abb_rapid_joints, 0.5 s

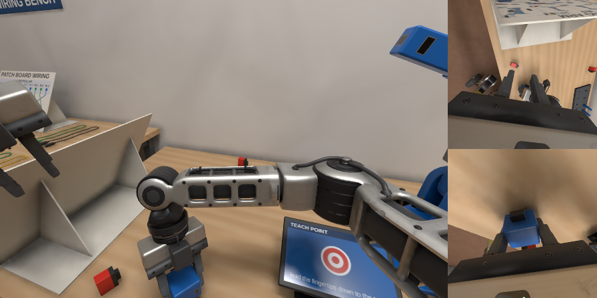R joints 84 7 -91 85 96 -96 -126, 373 19 33, -23 -11 -97, 42 -91 0, 54. L joints 116 54 -82 112 -78 100 -78, 415 212 278, 30 -4 -95, 63 -74 23, 34. Torso joints 229. Base. Head -10 25. Camera 131 -16 435, 89 -16 -42, -17 -98 0
T_ROB_R: MoveAbsJ [83.7,6.7,-91.4,85.1,96.1,-96.2,-125.8], vmax, fine, tool0;
T_ROB_R: g_MoveTo 53.8;
T_ROB_L: MoveAbsJ [116.2,54.3,-81.8,112.5,-78.4,100.0,-78.0], vmax, fine, tool0;
T_ROB_L: g_MoveTo 33.5;
Set_torso [229.0];
Set_base [0.0,0.0,0.0];
Set_head [-10.0,25.0];

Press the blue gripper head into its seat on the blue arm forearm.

T_ROB_R: MoveAbsJ [86.5,6.3,-91.6,84.5,101.2,-99.7,-123.3], vmax, fine, tool0;
T_ROB_R: g_MoveTo 41.8;
T_ROB_L: MoveAbsJ [116.5,54.1,-81.7,112.1,-78.1,100.4,-78.1], vmax, fine, tool0;
Set_torso [225.7];
